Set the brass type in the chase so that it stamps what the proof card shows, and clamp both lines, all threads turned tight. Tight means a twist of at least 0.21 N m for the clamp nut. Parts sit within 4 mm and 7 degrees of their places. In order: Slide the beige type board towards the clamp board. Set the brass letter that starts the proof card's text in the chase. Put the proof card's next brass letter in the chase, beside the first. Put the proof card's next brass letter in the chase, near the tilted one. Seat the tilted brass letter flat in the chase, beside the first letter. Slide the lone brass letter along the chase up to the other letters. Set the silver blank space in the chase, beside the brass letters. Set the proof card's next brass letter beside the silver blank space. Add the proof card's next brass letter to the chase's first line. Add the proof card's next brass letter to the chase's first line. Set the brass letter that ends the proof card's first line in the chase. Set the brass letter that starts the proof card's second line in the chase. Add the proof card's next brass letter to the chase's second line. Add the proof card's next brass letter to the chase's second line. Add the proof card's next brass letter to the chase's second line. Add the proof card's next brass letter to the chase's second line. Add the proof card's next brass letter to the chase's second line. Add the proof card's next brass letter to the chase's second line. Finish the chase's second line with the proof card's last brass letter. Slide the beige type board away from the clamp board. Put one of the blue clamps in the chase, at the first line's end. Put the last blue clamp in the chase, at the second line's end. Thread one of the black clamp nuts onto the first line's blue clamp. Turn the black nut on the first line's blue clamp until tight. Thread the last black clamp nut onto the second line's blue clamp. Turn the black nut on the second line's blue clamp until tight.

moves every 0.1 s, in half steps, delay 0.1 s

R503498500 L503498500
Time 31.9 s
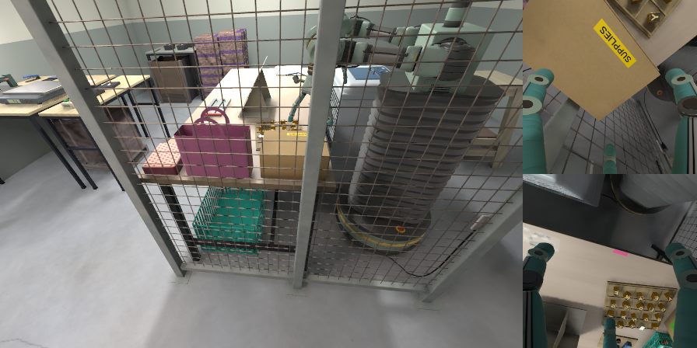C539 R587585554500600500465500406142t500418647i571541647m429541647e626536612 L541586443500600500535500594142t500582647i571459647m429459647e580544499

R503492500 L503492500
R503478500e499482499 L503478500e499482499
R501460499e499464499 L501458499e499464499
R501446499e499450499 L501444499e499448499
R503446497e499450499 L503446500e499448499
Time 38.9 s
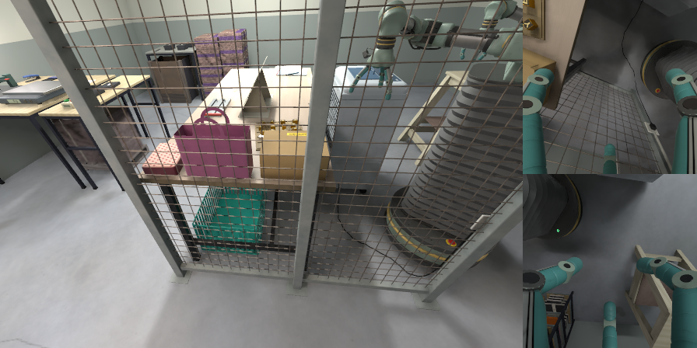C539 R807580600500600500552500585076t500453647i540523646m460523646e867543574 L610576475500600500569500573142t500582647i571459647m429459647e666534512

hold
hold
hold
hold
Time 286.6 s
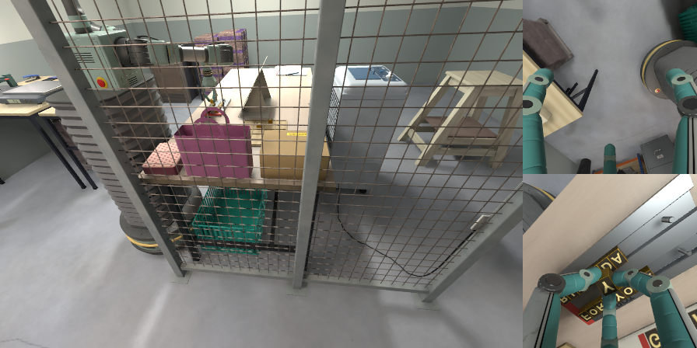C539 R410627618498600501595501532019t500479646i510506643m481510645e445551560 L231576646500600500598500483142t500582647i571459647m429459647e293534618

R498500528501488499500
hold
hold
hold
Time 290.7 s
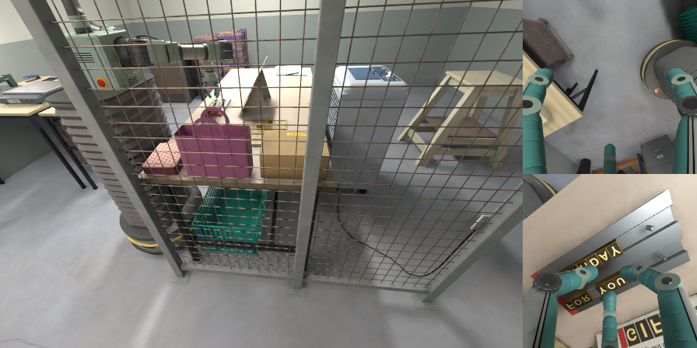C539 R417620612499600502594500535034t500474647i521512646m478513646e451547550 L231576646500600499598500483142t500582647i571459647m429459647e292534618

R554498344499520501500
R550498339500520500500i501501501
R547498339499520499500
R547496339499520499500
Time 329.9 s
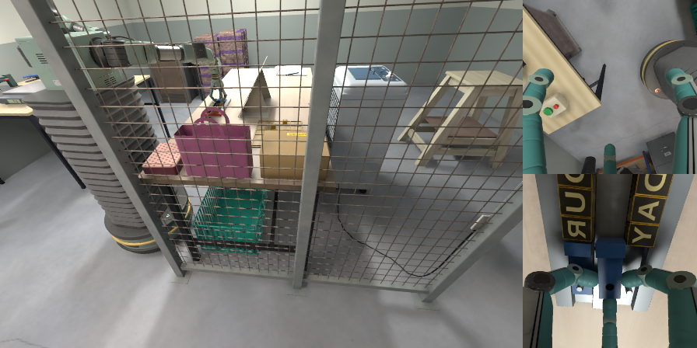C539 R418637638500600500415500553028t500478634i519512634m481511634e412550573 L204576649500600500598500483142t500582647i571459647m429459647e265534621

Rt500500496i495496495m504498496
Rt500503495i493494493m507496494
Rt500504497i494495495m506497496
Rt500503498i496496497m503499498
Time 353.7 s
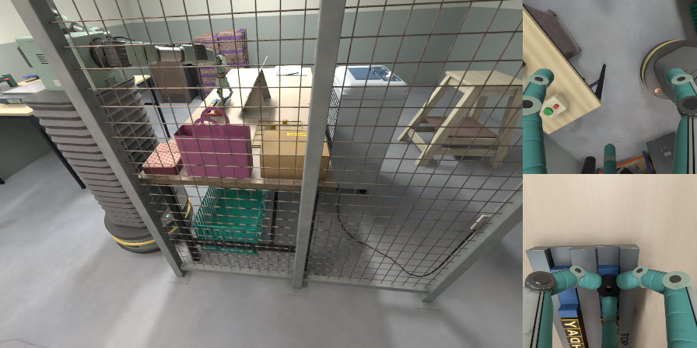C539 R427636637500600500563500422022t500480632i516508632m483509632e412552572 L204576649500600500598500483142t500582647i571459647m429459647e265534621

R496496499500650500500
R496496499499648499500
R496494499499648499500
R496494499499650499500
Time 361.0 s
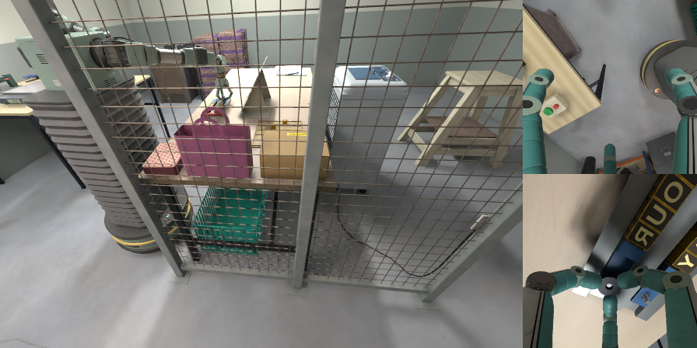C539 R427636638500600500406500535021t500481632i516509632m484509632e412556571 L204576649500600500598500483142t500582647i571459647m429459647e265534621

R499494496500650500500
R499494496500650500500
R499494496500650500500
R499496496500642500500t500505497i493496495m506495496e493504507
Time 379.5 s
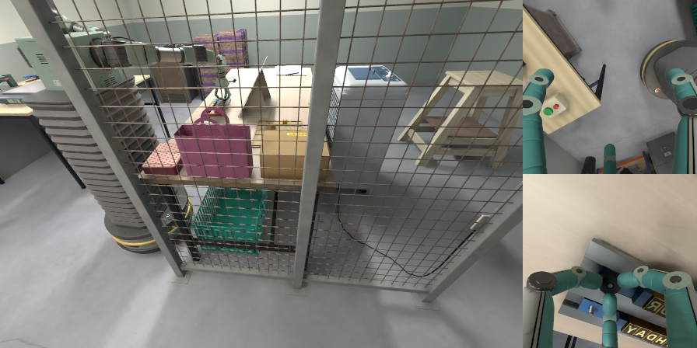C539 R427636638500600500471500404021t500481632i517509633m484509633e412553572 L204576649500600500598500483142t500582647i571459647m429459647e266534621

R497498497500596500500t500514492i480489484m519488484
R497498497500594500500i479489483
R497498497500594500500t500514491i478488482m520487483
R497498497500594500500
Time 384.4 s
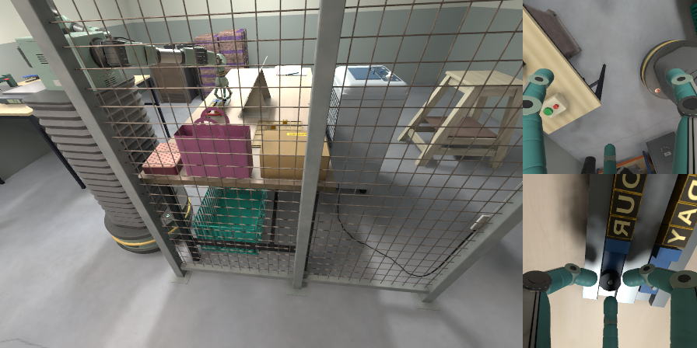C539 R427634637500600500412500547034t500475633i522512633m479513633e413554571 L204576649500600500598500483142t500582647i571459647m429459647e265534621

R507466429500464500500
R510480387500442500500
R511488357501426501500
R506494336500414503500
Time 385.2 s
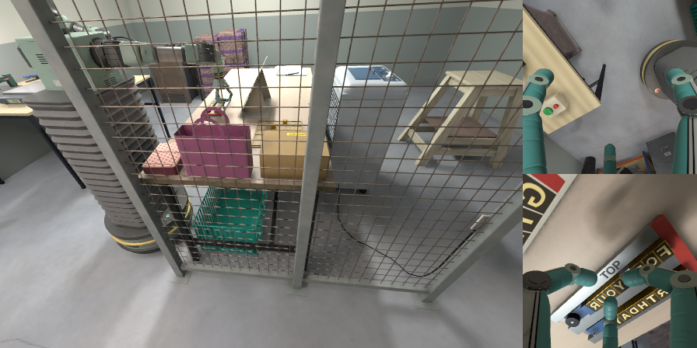C539 R430628597501600501404501473034t500475633i522512633m479513633e431545526 L204576649500600500598500483142t500582647i571459647m429459647e265534621

R500498327499410501500
R507498329499410501500
R514498330499410501500
R529496333500410500500e470466362
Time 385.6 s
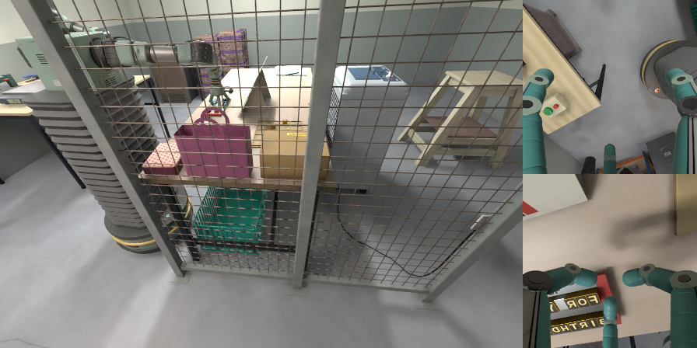C539 R431628568500600500430500428034t500475633i522512633m479513633e431539500 L204576649500600500598500483142t500582647i571459647m429459647e265534621

R541496337500410500500e461466373
R558500342500408500500e457468383
R571506349499410501500
R583514366500414500500
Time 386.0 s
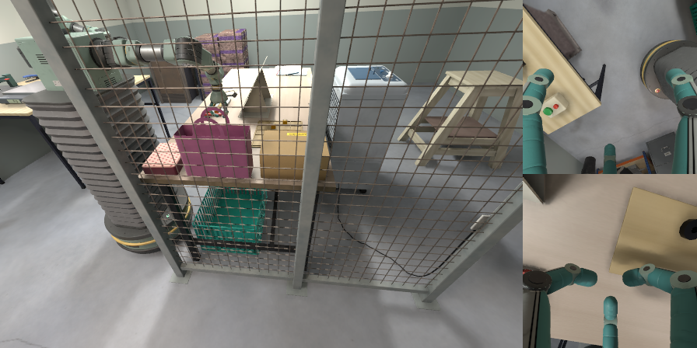C539 R439628540500600500476500403034t500475633i522512633m479513633e424533478 L204576649500600500598500483142t500582647i571459647m429459647e265534621

R586520386500422500500
R568518418500442500500
R544512448500462500500
R521504476
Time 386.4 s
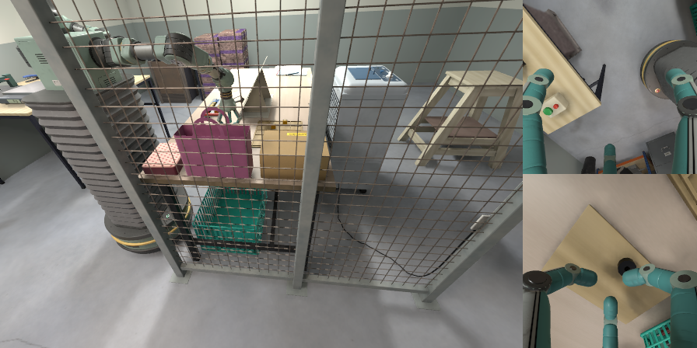C539 R451631523499600500515500401034t500475633i522512633m479513633e422531474 L204576649500600500598500483142t500582647i571459647m429459647e265534621

R507500490
hold
hold
hold
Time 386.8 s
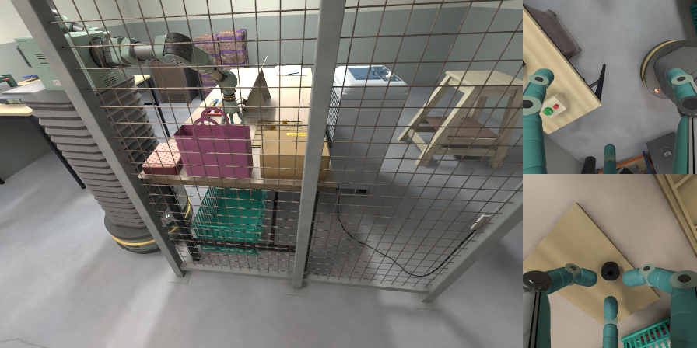C539 R454632520499600500522500402034t500475633i522512633m479513633e422531474 L204576649500600500598500483142t500582647i571459647m429459647e265534621

hold
R497498500500498500500
R499498501
hold
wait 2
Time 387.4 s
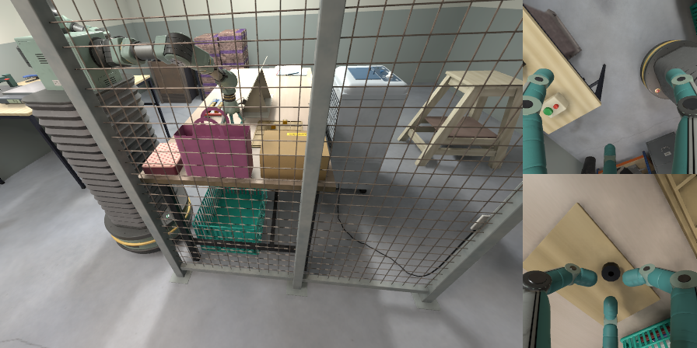C539 R454632521499600500523500403034t500475633i522512633m479513633e422531475 L204576649500600500598500483142t500582647i571459647m429459647e265534621

R500506497500502500500
R501514496501504499500
R500524497e506520508
R500528497
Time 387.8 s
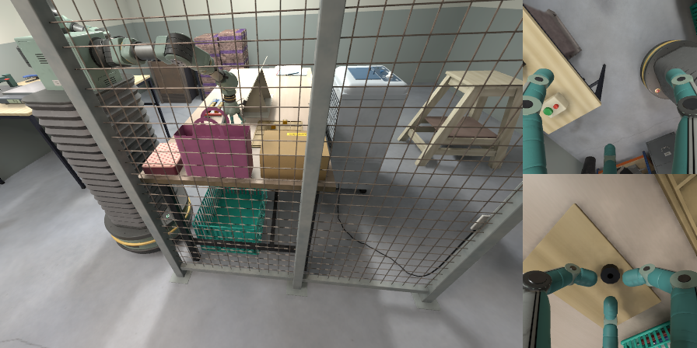C539 R455635520499600500521500402034t500475633i522512633m479513633e422532475 L204576649500600500598500483142t500582647i571459647m429459647e265534621

R499526499
R497522497
R497514497
R499508499
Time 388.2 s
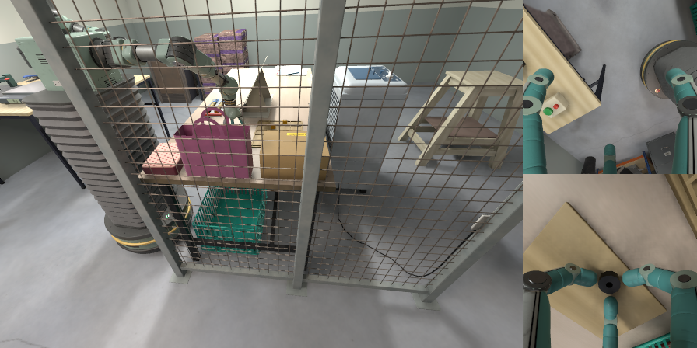C539 R455639520500600501521501402034t500475633i522512633m479513633e423534477 L204576649500600500598500483142t500582647i571459647m429459647e265534621

R499502499
hold
hold
Rt500505500i496498500m504497500
Rt500506500i495498500
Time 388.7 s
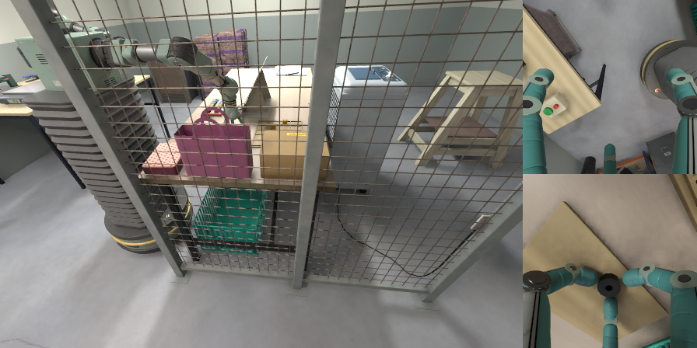C539 R455640520500600501521501402032t500476633i521512633m480513633e423535477 L204576649500600500598500483142t500582647i571459647m429459647e265534621

Ri495498500m505496500
Rt500504500i495497500m505497499
Rt500499499i499499499m502499498
Rt500501498i496497497m505497496
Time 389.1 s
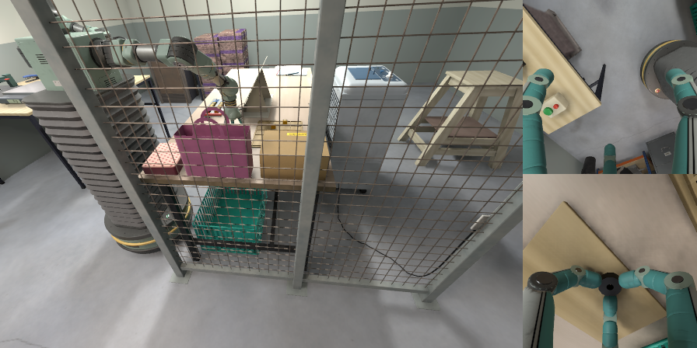C539 R455640520500600501521501402024t500480633i517510633m483510634e423535477 L204576649500600500598500483142t500582647i571459647m429459647e265534621

Rt500504497i493496495m507495495
Rt500504497i494497496m506496496
Rm505497497
hold
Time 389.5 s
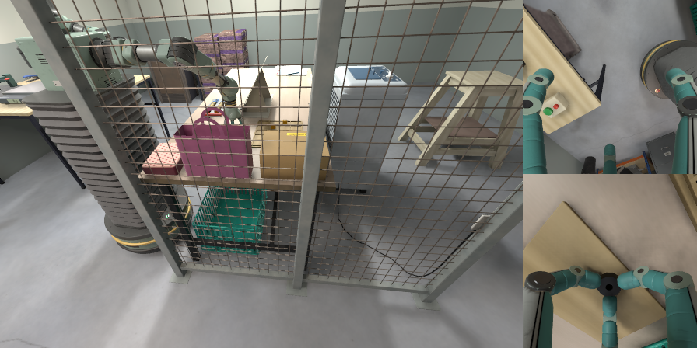C539 R455640520500600500521501402022t500480632i516509632m484509632e423535477 L204576649500600500598500483142t500582647i571459647m429459647e265534621

hold
R499484499
R497470500
R496446501500498500500
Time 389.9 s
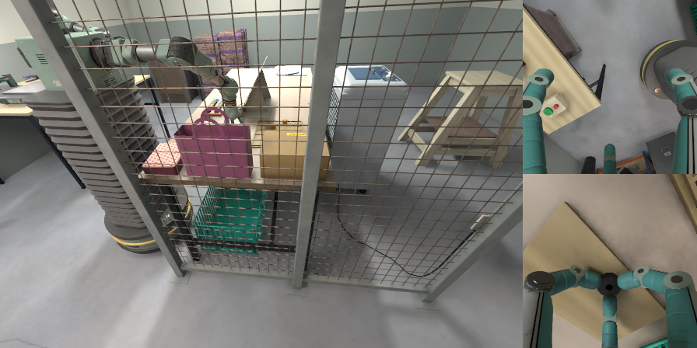C539 R455638521500600501521501402022t500480632i516509632m484509632e423534476 L204576649500600500598500483142t500582647i571459647m429459647e265534621

R492430506500494500500
R474430527500480500500
R454444556500464500500
R431468592500440500500e517502534
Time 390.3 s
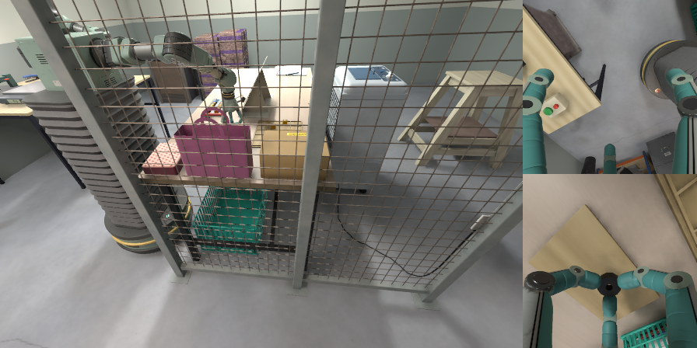C539 R453629523500600501528501404022t500480632i516509632m484509632e421530474 L204576649500600500598500483142t500582647i571459647m429459647e265534621

R416484622499422501500
R409494640500412500500
R408496650500408500500
R413498653500408500500
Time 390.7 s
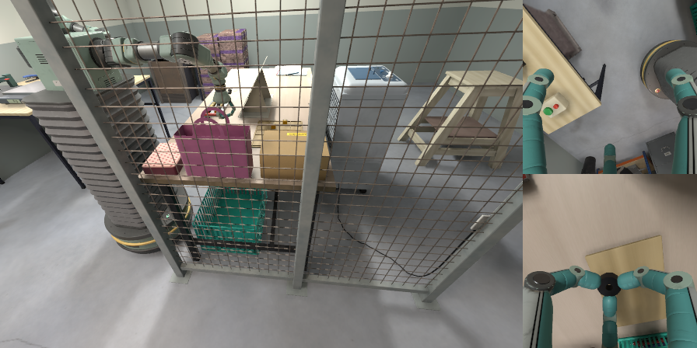C539 R437626546500600500571500430022t500480632i516509632m484509632e427532486 L204576649500600500598500483142t500582647i571459647m429459647e265534621

R418496657500408500500
R426498660500408500500i496496497
R432496662501406501500
R440496665501406501500
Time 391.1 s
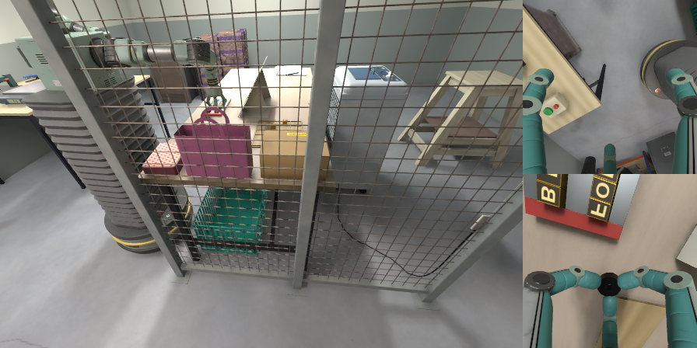C539 R424627573500600499597500477022t500480632i517509632m484509632e432541508 L204576649500600500598500483142t500582647i571459647m429459647e265534621

R449496668503406500500e495546663
R456496669501408499500e483536667
R463496673501408499500
R469498673501408499500t500504498i494497496m505496497
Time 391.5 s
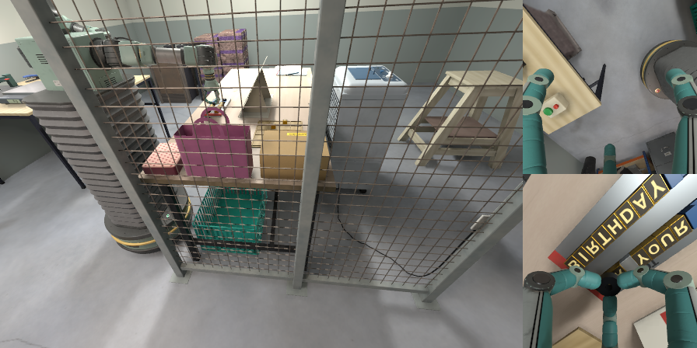C539 R416627602500600499595501531022t500480632i517509632m484509632e430548535 L204576649500600500598500483142t500582647i571459647m429459647e265534621

R476504672501408499500
R484514663501412499500t500505498
R491520647501420499500i493496496m507496496
R495520609501440499500t500506497m507495496
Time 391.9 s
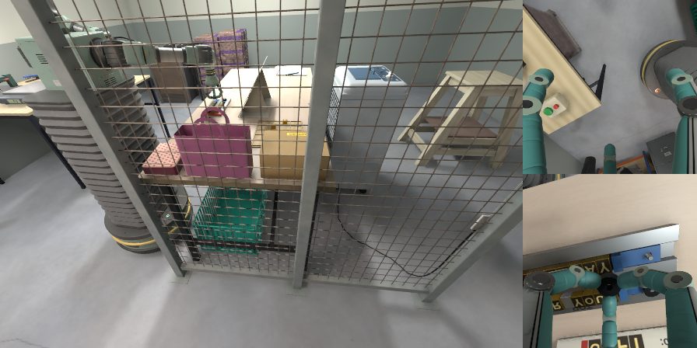C539 R413629631500600499568501574022t500480632i516509632m484509632e419552562 L204576649500600500598500483142t500582647i571459647m429459647e265534621

R497514567501460499500
R499506530i493495495
Rt500505498i494496496m505496497
Rt500504498i496497497m504497498
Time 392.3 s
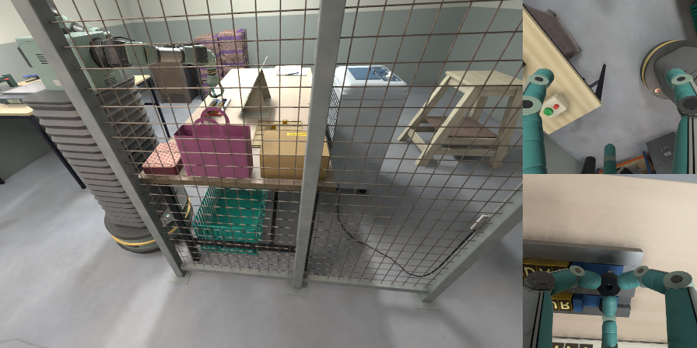C539 R412631640500600499554501584022t500480632i517509632m484508632e412553571 L204576649500600500598500483142t500582647i571459647m429459647e266534621

hold
R497498497
hold
hold
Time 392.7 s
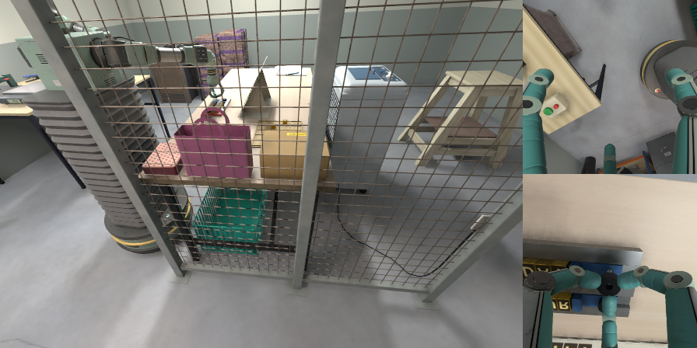C539 R412631640500600500554500584022t500480632i517509632m484508632e412553571 L204576649500600500598500483142t500582647i571459647m429459647e266534621

hold
R499496496
hold
R499496496
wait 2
R497498497
R499502499
R497506500
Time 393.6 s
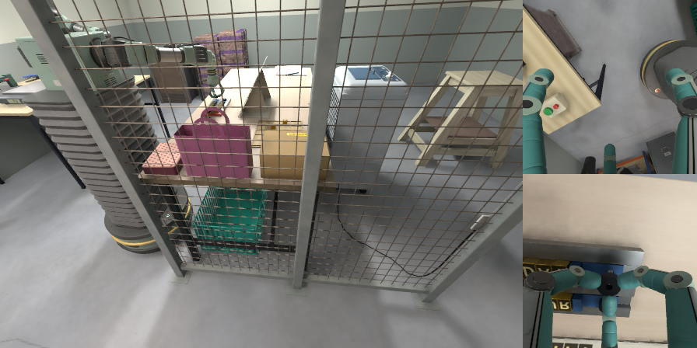C539 R413632639500600500554500584022t500480632i517509632m484508632e413553571 L204576649500600500598500483142t500582647i571459647m429459647e266534621

R497508500
R497508500
R499508499
R499510499
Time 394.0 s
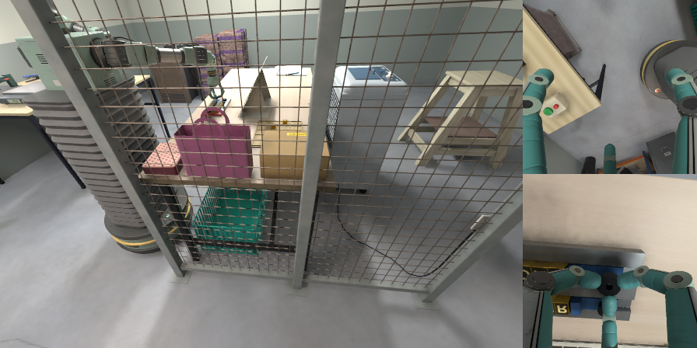C539 R413634640500600500554500584022t500480632i517509632m484508632e412554572 L204576649500600500598500483142t500582647i571459647m429459647e266534621

R497510497
R497508497
hold
hold
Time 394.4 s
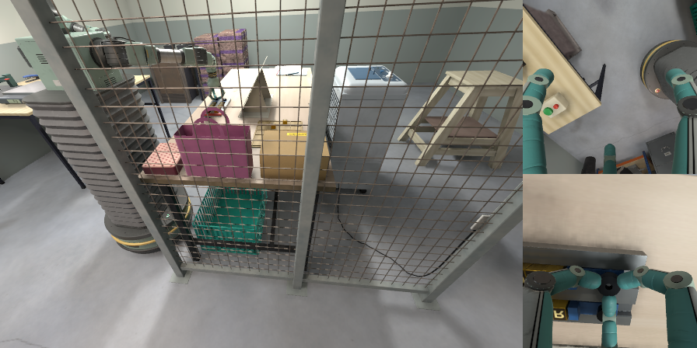C539 R413636640500600500554500584022t500480632i517509631m484509633e411555572 L204576649500600500598500483142t500582647i571459647m429459647e266534621

R497498497500546500500t500506497i494495496m508495495
R497498497500592500500t500507496i492494495m509494493
R497498497500630500500
R497498497500640500500
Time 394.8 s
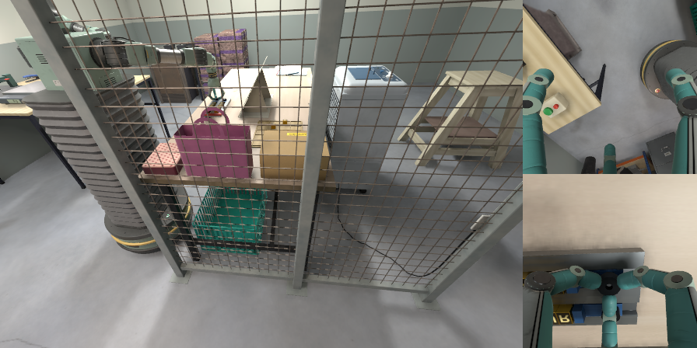C539 R413636639500600500576500565022t500480632i517509631m484509632e411556571 L204576649500600500598500483142t500582647i571459647m429459647e266534621

R496498499500644500500m509494494
R496498499501644499500
R496498499499644499500
R496498499499644499500
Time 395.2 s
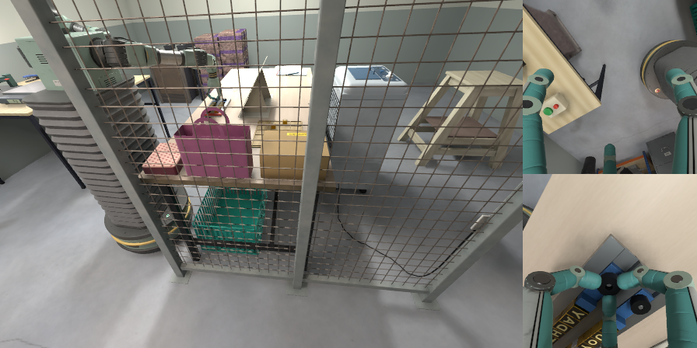C539 R413636639500600500599500487022t500480632i517509631m484509632e412558570 L204576649500600500598500483142t500582647i571459647m429459647e266534621

R496498499500644500500
R497498500501644499500e493522502
R497498500500644500500
R497498500500644500500
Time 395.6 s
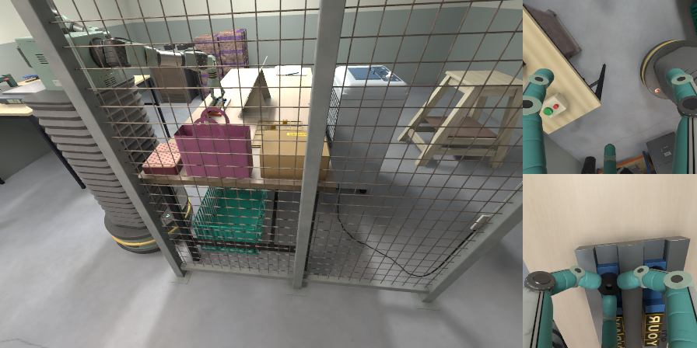C539 R412636639500600500557501418022t500480632i517509631m484509632e412561570 L204576649500600500598500483142t500582647i571459647m429459647e265534621

R497498500500644500500
R499498501499644499500
R499498501499644499500
R500498500500644500500
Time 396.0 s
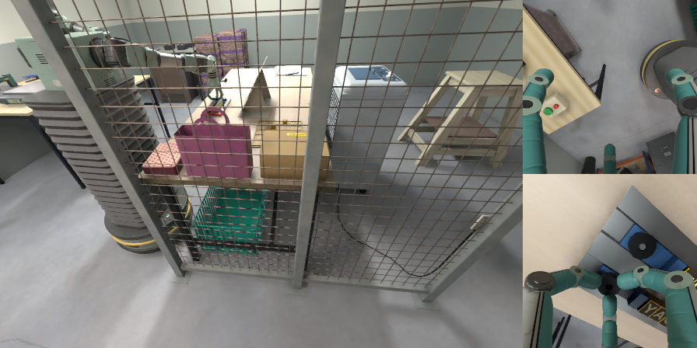C539 R412636639500600500477500403022t500480632i517509631m484509632e411564569 L204576649500600500598500483142t500582647i571459647m429459647e265534621

R500498500500644500500e486528503
R500496500500644500500
R501498499500646500500
R500498497500646500500
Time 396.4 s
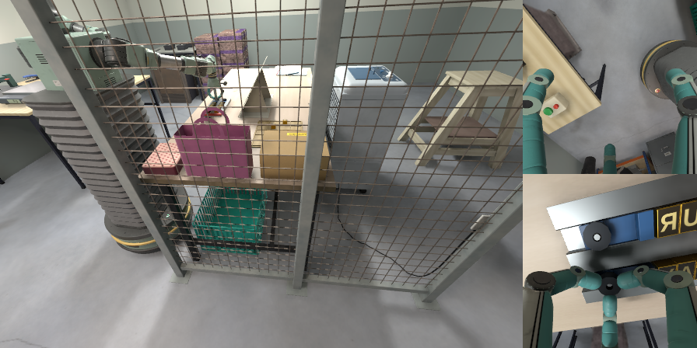C539 R412636639500600500418500443022t500480632i517509631m484509632e410567569 L204576649500600500598500483142t500582647i571459647m429459647e265534621

R500498497500644500500e490512507
R500498497500644500500
R500496497500644500500e494500509
R499496496500644500500
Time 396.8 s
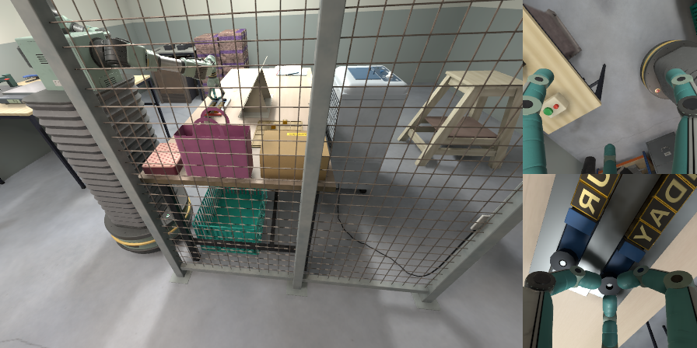C539 R412636640500600500406500534022t500480632i517508631m484509632e409570569 L204576649500600500598500483142t500582647i571459647m429459647e265534621

R499496496500644500500e496498507
R499496496500636500500t500505497i494496497m506494496
R499496496500602500500t500502499i498498499m502498499
Rt500499500i501500500m499500500
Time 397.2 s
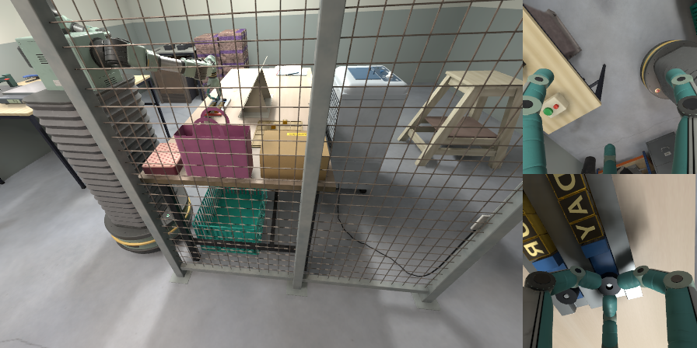C539 R412636640500600500460500592022t500480632i517509632m484509632e409570569 L204576649500600500598500483142t500582647i571459647m429459647e266534621

R496498496500482500500t500497500i502501500m498501500
R497498497500418500500t500496500i503502500m498501500
R497496497500374500500t500498500i502501500
R499494499501358499500t500499500m500501499
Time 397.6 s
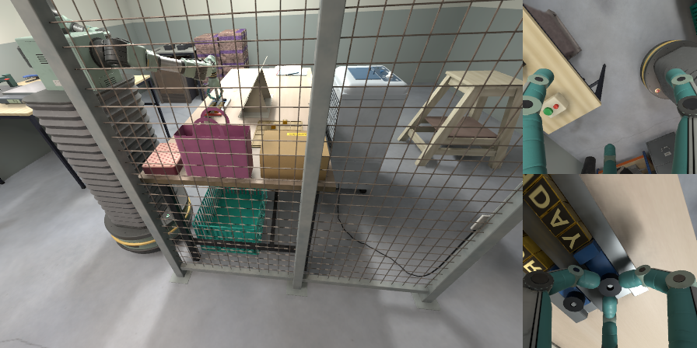C539 R412636639500600500449500586028t500477632i519510632m481510633e409568569 L204576649500600500598500483142t500582647i571459647m429459647e266534621

R497494497501356499500m498501499
R499494499500356500500i500501500
R497496497500356500500m499501500
R499496499500356500500t500500501
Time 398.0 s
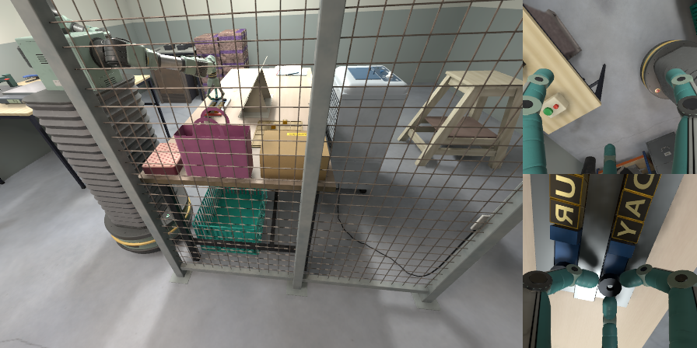C539 R412636639500600500405500530030t500477632i520510632m480511632e410566569 L204576649500600500598500483142t500582647i571459647m429459647e266534621

R497496497500354500500i500501501
R499496499500354500500
R499496499500356500500
R499496499501356501500
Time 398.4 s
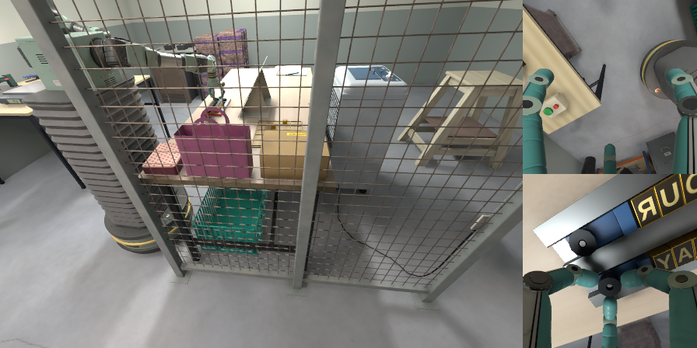C539 R412636639500600500420500439030t500477633i520512633m480512632e411562570 L204576649500600500598500483142t500582647i571459647m429459647e266534621

R497496497500356500500
R497496497500354500500
R497496497500354500500
R499496499500356500500
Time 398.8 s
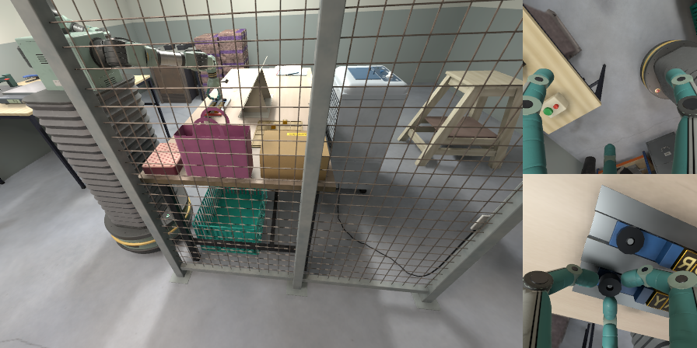C539 R412636639500600500493500400030t500477633i520512633m480512632e412559570 L204576649500600500598500483142t500582647i571459647m429459647e266534621

R497496497500356500500
R497496497500356500500
R497496497500354500500
R499496499500356500500
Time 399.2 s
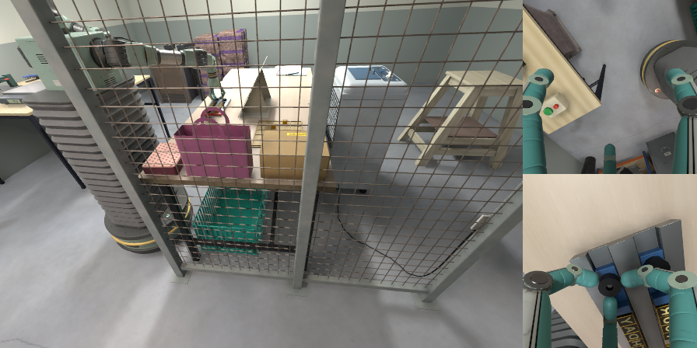C539 R412636639500600500570500428030t500477633i520512633m480512632e412556571 L204576649500600500598500483142t500582647i571459647m429459647e266534621

R499496499500356500500
R499496499500356500500
R497496497499354501500
R497496497500354500500t500504500i496498500m503498501
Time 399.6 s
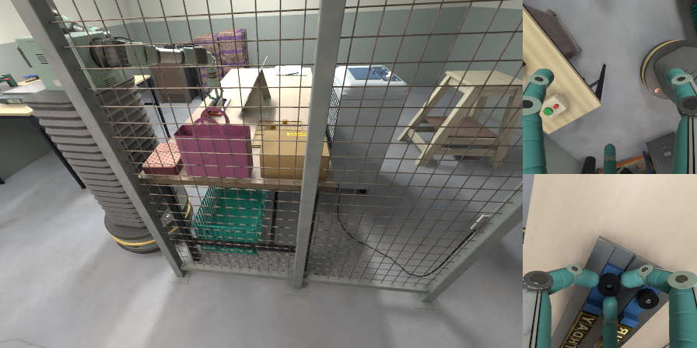C539 R413636639500600500600500494030t500477633i520512633m480512632e412555572 L204576649500600500598500483142t500582647i571459647m429459647e266534621

R497496497500354500500t500505500i496497500
R497496497500364500500t500505500i496497500m504497500
R497496497500402500500t500499500i499499500m502499500
R499496499500448500500t500502498i495497497m504498497
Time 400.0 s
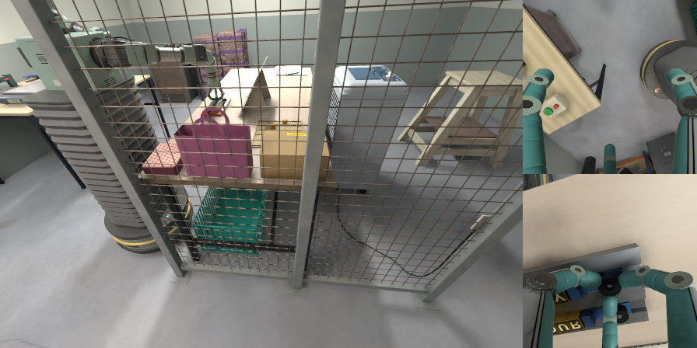C539 R412636639500600500565500576024t500480633i517510633m482510633e412552572 L204576649500600500598500483142t500582647i571459647m429459647e266534621

Rt500505496i492496494m508496494
Rm508496495
Rm507497496
Ri494496496
hold
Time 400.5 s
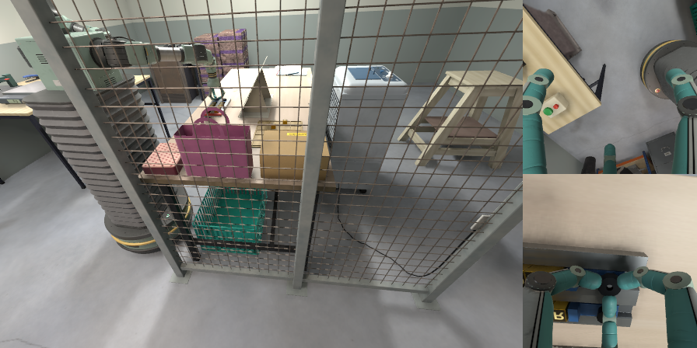C539 R412636639500600500554500584022t500480632i516509632m484509632e411552573 L204576649500600500598500483142t500582647i571459647m429459647e266534621

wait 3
R497494497500546500500
R497494497500592500500e494516503
R497494497500630500500
R497498497500640500500i492498496m506496497
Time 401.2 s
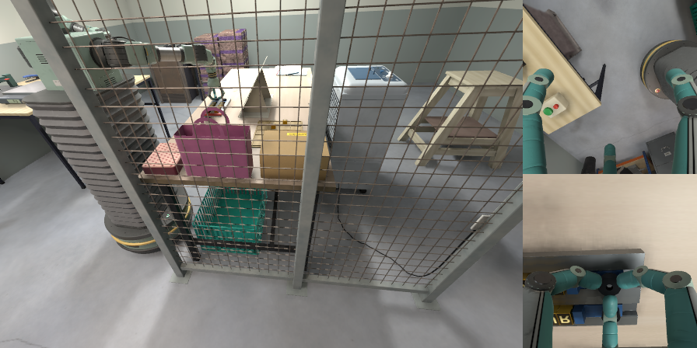C539 R412635640500600500576500564021t500481632i517508632m484510632e412553572 L204576649500600500598500483142t500582647i571459647m429459647e266534621

R497498497500644500500t500505497i491497495m507494496
R497498497500644500500t500506497i490496494m508494495
R497498497500644500500
R497498497500644500500m508493495
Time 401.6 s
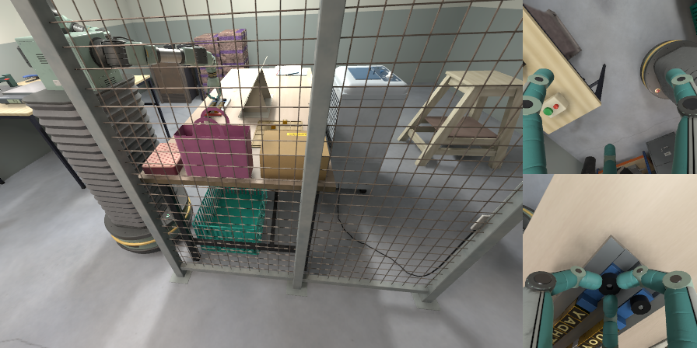C539 R412635640500600500599500487021t500481632i516508632m484510632e412555572 L204576649500600500598500483142t500582647i571459647m429459647e266534621

R497498497500644500500
R497498497499644499500
R497498497499644499500t500506496
R497498497499642499500
